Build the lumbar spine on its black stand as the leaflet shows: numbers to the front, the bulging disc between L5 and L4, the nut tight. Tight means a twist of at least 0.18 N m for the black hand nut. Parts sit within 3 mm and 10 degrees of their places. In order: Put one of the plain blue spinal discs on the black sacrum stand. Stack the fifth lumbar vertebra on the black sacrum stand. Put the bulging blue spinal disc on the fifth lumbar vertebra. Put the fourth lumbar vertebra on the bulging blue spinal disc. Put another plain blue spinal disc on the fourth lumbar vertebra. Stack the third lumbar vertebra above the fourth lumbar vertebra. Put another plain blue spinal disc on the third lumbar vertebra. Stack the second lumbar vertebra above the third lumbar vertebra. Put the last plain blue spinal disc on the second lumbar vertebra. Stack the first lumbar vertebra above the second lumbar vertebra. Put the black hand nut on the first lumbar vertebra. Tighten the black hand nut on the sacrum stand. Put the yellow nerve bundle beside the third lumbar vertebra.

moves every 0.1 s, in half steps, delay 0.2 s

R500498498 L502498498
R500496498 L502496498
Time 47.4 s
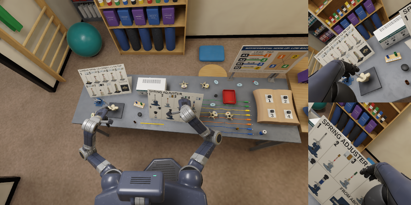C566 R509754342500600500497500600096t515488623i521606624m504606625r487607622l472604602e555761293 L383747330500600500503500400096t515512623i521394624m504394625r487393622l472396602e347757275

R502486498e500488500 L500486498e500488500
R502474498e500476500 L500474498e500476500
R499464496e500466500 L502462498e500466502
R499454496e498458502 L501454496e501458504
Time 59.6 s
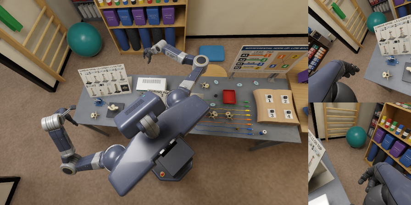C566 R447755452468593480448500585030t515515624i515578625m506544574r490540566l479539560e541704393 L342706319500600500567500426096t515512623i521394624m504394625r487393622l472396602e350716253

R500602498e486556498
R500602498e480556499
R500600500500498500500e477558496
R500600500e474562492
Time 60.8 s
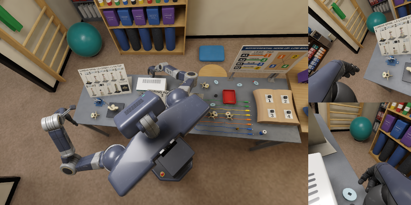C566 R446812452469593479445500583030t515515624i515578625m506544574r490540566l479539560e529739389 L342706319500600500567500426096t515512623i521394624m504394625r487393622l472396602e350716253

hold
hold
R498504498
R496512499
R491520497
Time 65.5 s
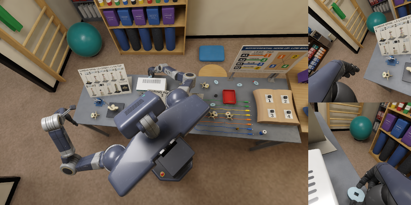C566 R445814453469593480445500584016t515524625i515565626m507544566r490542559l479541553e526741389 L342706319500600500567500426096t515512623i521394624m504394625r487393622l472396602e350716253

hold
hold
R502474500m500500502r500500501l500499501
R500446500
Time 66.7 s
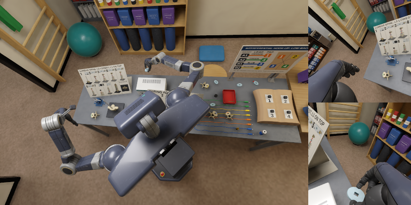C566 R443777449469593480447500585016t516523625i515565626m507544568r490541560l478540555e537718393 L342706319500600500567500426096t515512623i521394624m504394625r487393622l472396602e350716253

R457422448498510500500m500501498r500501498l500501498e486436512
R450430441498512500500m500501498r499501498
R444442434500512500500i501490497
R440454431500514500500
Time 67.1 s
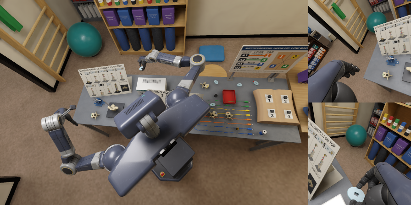C566 R434759440467593482453500588016t516524625i515565626m507544565r490543558l478541552e537704395 L342706319500600500567500426096t515512623i521394624m504394625r487393622l472396602e350716253

R437464427498514500500e446466519
R435474424498514502500e434468519
R434484422500516502500
R434490422500516500500
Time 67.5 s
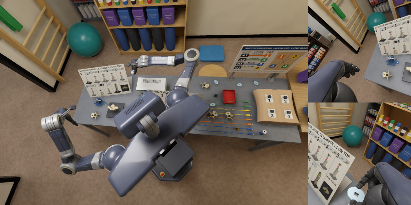C566 R420749424466593486462500593016t516524625i515565626m507545564r489543557l478542552e528694399 L342706319500600500567500426096t515512623i521394624m504394625r487393622l472396602e350716253

R434494422500514500500e403490514
R434496422500514500500e398492509
R434498420500516500500t501509498i501491498m500500499r500500499l501500499e391498502
R432502420498516500500t501506499i501494499m500500501r500499500l501500500e385502493
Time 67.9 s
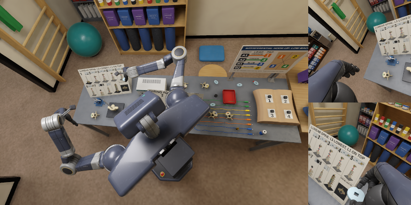C566 R405747408464593490473500596016t516524625i515565626m507545564r489543557l478542552e510691403 L342706319500600500567500426096t515512623i521394624m504394625r487393622l472396602e350716253

R432502422500516500500m500500502r500499502l501499502e381502481
R434502422500516500500t500506499m499499503r500499503e386502472
R436504421500516500500m499499503l501499502e386510462
R437504423500516500500e391512453
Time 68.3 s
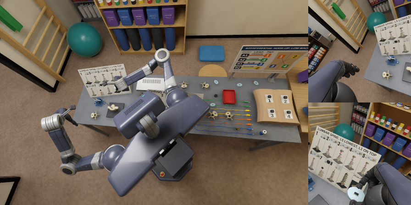C566 R389748390463593494485500599016t516524625i515565626m507545565r490542558l478541552e485690401 L342706319500600500567500426096t515512623i521394624m504394625r487393622l472396602e350716253

R442508431500514500500e404510449
R452510441500512500500e421512450
R469514459500510500500
R484516476500508502500
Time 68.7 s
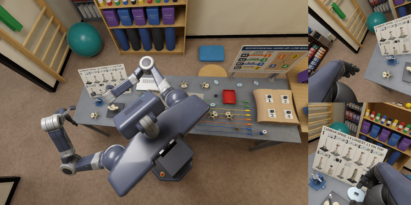C566 R375749375463593499497500600016t516524625i515565626m506543567r490542559l479540554e462692392 L341706319500600500567500426096t515512623i521394624m504394625r487393622l472396602e350716253

R494510491
hold
hold
hold
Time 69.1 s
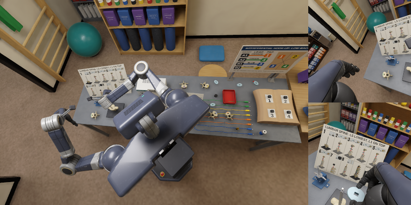C566 R371752370462593501502500600016t516524625i515565626m506543567r490542559l479540554e453695386 L342706319500600500567500426096t515512623i521394624m504394625r487393622l472396602e350716253

R502498498
hold
R498500500500502500500
R490500504
R481500505500502500500
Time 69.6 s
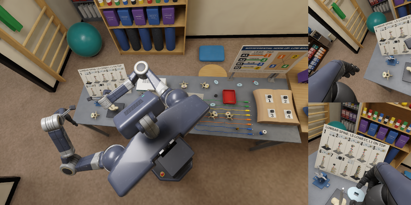C566 R371752370462593501502500600016t516524625i515565626m506543567r490542559l479540554e453695386 L342706319500600500567500426096t515512623i521394624m504394625r487393622l472396602e350716253

R469500507500504500500
R469500507500504500500
R477502506500504500500
R487504504
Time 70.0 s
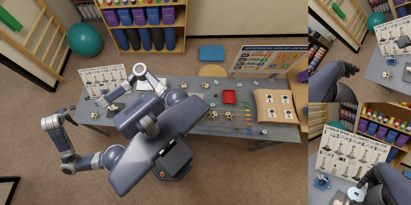C566 R366753371463593501504500600016t516524625i515565626m506543567r490542559l479540554e450696383 L342706319500600500567500426096t515512623i521394624m504394625r487393622l472396602e350716253

R496506501
R502506502
R502504500e497496496
R502504500
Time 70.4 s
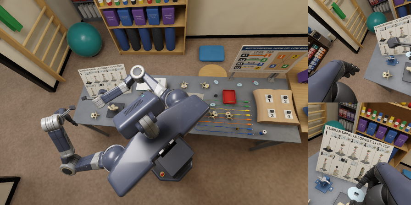C566 R362754372463593502506500600016t516524625i515565626m506543567r490542559l479540554e447698381 L341706319500600500567500426096t515512623i521394624m504394625r487393622l472396602e350716253

R502504500
R504506499
R504506499
R504504499
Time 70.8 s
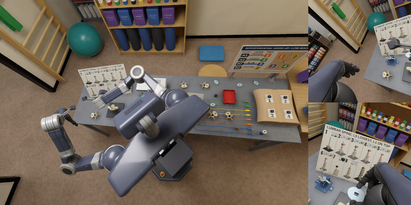C566 R361755372463593502506500600016t516524625i515565626m506543567r490542559l479540554e447697380 L342706319500600500567500426096t515512623i521394624m504394625r487393622l472396602e350716253

hold
hold
hold
hold
hold
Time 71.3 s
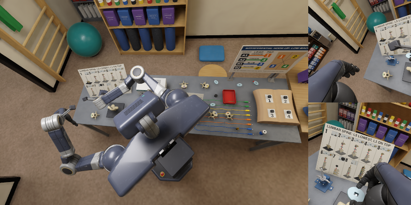C566 R361756372463593502506500600016t516524625i515565626m506543567r490542559l479540554e447698380 L342706319500600500567500426096t515512623i521394624m504394625r487393622l472396602e350716253

R505500503
hold
R504498501
hold
R504498499
R504500499
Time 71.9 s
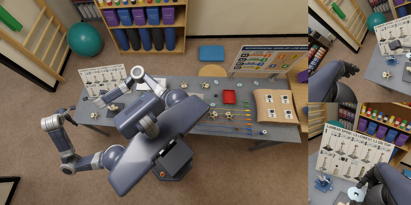C566 R362756372463593502506500600016t516523625i515565626m506543567r490542559l479540554e447698381 L342706319500600500567500426096t515512623i521394624m504394625r487393622l472396602e350716253

R504506499
R504512499
R504514499
R504514499
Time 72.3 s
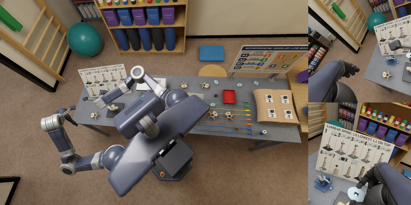C566 R362757372463593502506500600016t516523625i515565626m506543567r490542559l479540554e447698381 L342706319500600500567500426096t515512623i521394624m504394625r487393622l472396602e350716253

R504514499
R502516502
R502526502
R504536499
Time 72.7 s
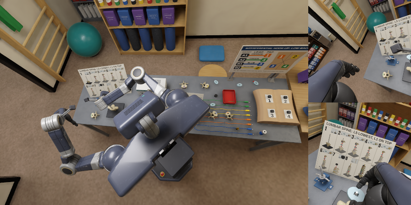C566 R362761372463593502506500600016t516523625i515565626m506543567r490542559l479540554e447701381 L342706319500600500567500426096t515512623i521394624m504394625r487393622l472396602e350716253

R504550499e495520493
R504560499
R504566499500500502500
R504568499
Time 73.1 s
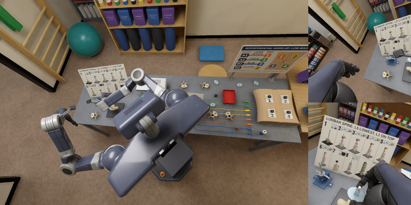C566 R362769372463593502506500600016t516523625i515565626m506543567r490542559l479540554e447705380 L342706319500600500567500426096t515512623i521394624m504394625r487393622l472396602e350716253

R502564502e492532487
R502564500
R504564499
R504560499
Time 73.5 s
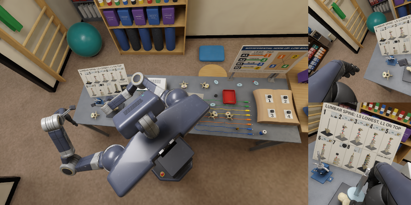C566 R362784372462593502506500600016t516523625i515565626m506543567r490542559l479540554e445712378 L342706319500600500567500426096t515512623i521394624m504394625r487393622l472396602e350716253

R504550499
R504538499
R504526499
R502516500e494504491
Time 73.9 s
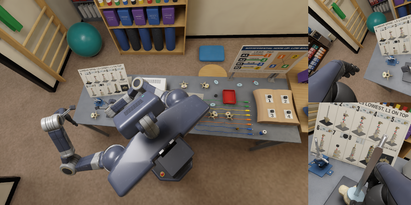C566 R362798372462593502506500600016t516523625i515565626m506543567r490542559l479540554e445720374 L342706319500600500567500426096t515512623i521394624m504394625r487393622l472396602e350716253

hold
R502500500500498500500
R504500499
hold
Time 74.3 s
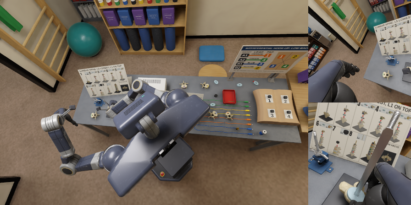C566 R362802372462593502506500600016t516523625i515565626m506543567r490542559l479540554e444722373 L342706319500600500567500426096t515512623i521394624m504394625r487393622l472396602e350716253

hold
Rt501504499i500495499m500500501r500500501l500500501
Rt500501500i500498500r500500501
Rt500499500i500501500m500500499r500500499l500500499
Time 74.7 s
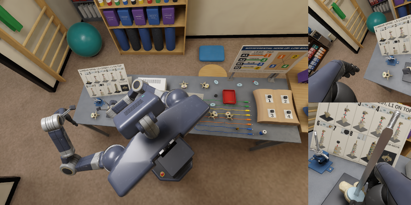C566 R362802372463593502505500600016t516523625i515565626m506543567r490542559l479540554e444722373 L342706319500600500567500426096t515512623i521394624m504394625r487393622l472396602e350716253

Rt500498500i500502500m500500499r500500499l500500499
Rt500497500i500503500
Rt500496500i500504500
Rt499490499i500513499m500500502r500500502l501500502
Rt499483499i500519499m500500505l500500503
Ri500517499m500500506l500500503
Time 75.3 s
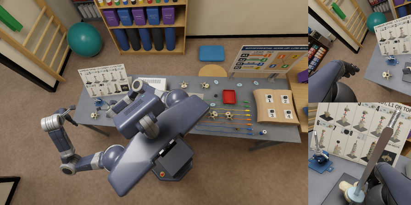C566 R362802372463593502505500600021t516520625i515569626m506543566r490542559l478540554e444722373 L342706319500600500567500426096t515512623i521394624m504394625r487393622l472396602e350716253

Rt500493500m500500505r500500502
Rl500500502
Rr500500502
Rr500500502
